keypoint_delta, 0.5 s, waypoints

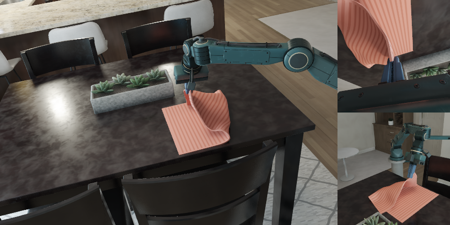R -4 559 985, -14 90 41, -98 -8 -16, 2. Camera 1632, -8 55 83, 99 14 0

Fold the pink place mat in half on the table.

R488520477481500495491500492
